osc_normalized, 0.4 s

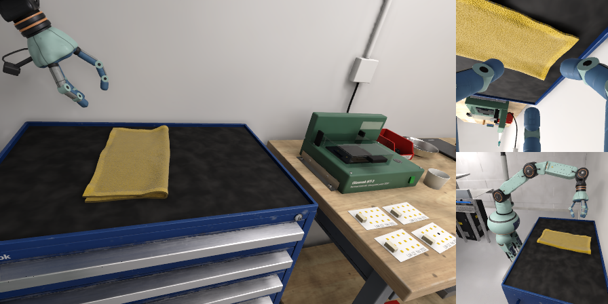R 667 -195 142, 5 -51 -86, 96 -21 17, 61, tips 0 -39 147, 34 19 147, -33 19 147. Camera -12 -296 364, 81 -34 -48, -31 -94 15

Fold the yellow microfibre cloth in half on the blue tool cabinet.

[-0.261, 0.075, 0.306, 0.329, 0.025, -0.004, 0.13, 0.000, 0.000, 0.000, 0.000, 0.000, 0.000, 0.000, 0.000, 0.000]
